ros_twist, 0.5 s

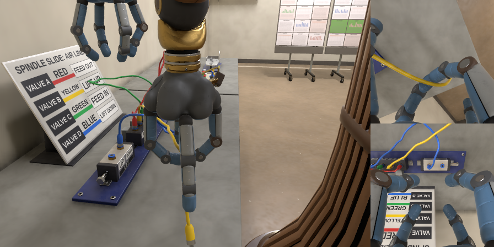R 639 204 318, 0 0 -100, 71 71 0, 70, tips 0 -44 179, 45 0 179, 0 45 179, -45 0 179. L 440 389 139, 0 0 -100, -97 -25 0, 0, tips 0 6 161, 115 0 177, 0 -6 161, -115 0 177. Base. Camera 359 855 414, 15 -91 -38, -99 -16 0

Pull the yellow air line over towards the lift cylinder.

right_twist: {linear: {x: -0.005, y: 0.003, z: 0.002}, angular: {x: 0.05, y: 0.00, z: 0.01}}
right_gripper: {position: 0.066}
right_thumb: {thumb_x: 0.000, thumb_y: 0.003, thumb_z: 0.001}
right_index: {index_x: -0.008, index_y: 0.000, index_z: -0.001}
right_middle: {middle_x: 0.000, middle_y: -0.006, middle_z: -0.001}
right_ring: {ring_x: 0.007, ring_y: 0.000, ring_z: -0.002}
left_twist: {linear: {x: 0.002, y: 0.006, z: -0.013}, angular: {x: 0.00, y: -0.01, z: 0.00}}
left_gripper: {position: 0.000}
left_thumb: {thumb_x: 0.000, thumb_y: 0.000, thumb_z: 0.000}
left_index: {index_x: 0.000, index_y: 0.000, index_z: 0.000}
left_middle: {middle_x: 0.000, middle_y: 0.000, middle_z: 0.000}
left_ring: {ring_x: 0.000, ring_y: 0.000, ring_z: 0.000}
cmd_vel: {linear: {x: 0.000, y: 0.000}, angular: {z: 0.000}}
